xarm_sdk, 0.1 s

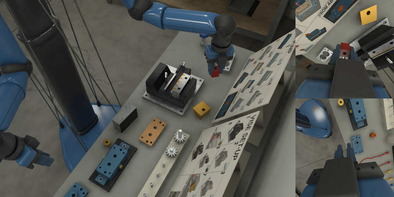R 336 -347 164, 17 31 -93, 99 -3 17, 16. L 554 313 133, 0 0 -100, -68 -73 -1, 30. Base. Camera 838 -377 973, -40 41 -82, 77 63 -6
right.set_servo_cartesian([335.9, -347.3, 164.3, 169.8, -18.3, 91.2])
right.set_gripper_position(149)
left.set_servo_cartesian([554.0, 313.3, 133.0, -179.7, -0.1, -42.8])
left.set_gripper_position(268)
base.move(0.0, 0.0, 0.0)

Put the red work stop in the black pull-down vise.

right.set_servo_cartesian([336.1, -347.2, 164.1, 169.8, -18.3, 91.2])
left.set_servo_cartesian([535.7, 310.1, 143.7, -180.1, 0.1, -23.3])
left.set_gripper_position(2)
base.move(-0.1, -0.2, 0.0)
